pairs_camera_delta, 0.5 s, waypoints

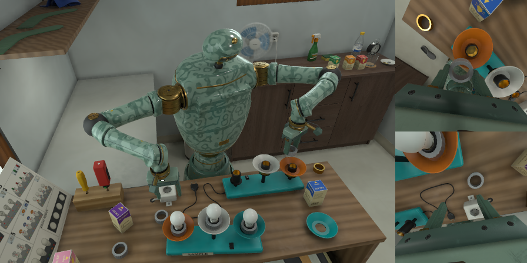R -110 242 1037, 16 77 61, -99 15 6, 71. L 405 73 1164, 2 79 61, -79 39 -47, 53. Base. Camera 949, -3 -79 -61

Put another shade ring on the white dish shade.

R: position x=-39 y=+53 z=+24 rotation rx=+0.1 ry=-1.4 rz=+8.6 | L: position x=+0 y=+0 z=+0 rotation rx=+0.1 ry=-0.2 rz=+0.0 grip=-4 | base forward=+0 left=+0 turn_left=+0.0
